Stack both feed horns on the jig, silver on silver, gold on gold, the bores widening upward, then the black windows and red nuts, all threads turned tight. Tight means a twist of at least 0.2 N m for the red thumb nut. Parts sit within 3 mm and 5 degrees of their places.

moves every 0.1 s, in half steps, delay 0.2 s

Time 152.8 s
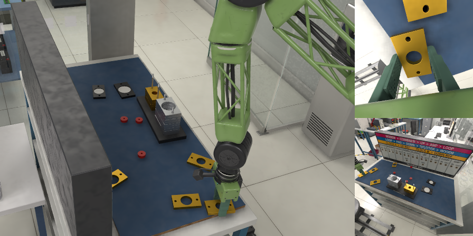C538 R549745451501600500480500598047e539566455

R500472500
R500440502
R497414510
R488408525
R476422552500500500500
R466442577
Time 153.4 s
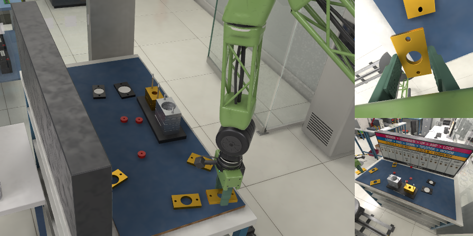C538 R549731452500600500480500598047e547554452

R457464591
R455476594
R453480596
R453480598
R455480598
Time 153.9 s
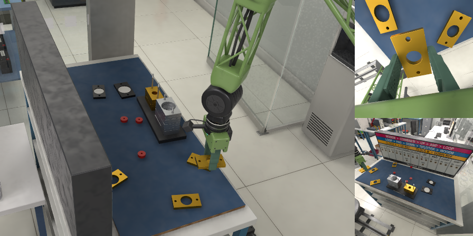C538 R538718474501600499480501598047e561542461

R455482598
R453482596502504502500
R455482596500508500500
R455480596500518500500
R453480598502530502500
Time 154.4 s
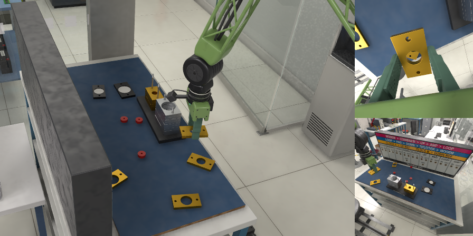C538 R527714498500600500481500598047e567544474

R453480596502542502500
R455482596500552500500
R455482598500558500500
R453480598502560500500
R455480596502560500500
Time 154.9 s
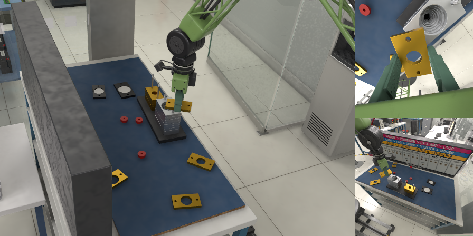C538 R513708528501600499519501598047e568550485

R455482596502562502500
R455482596500562502500
R453484596500562500500
R455498594502562500500
R460514583502558500500
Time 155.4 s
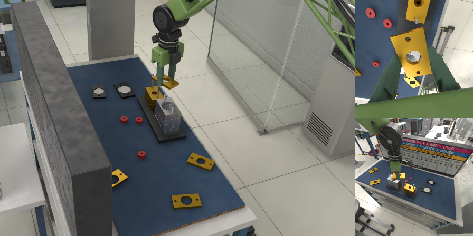C538 R501702554500600499570500571047e567561497

R474534554500544502500
R488546527500526502500
R497530508502512500500
hold
hold
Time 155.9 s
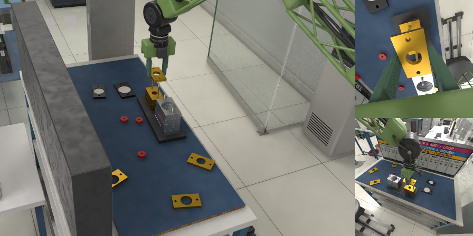C538 R494709570500600499593500538047e563577507

R500500498
hold
hold
R500504500
R500510500
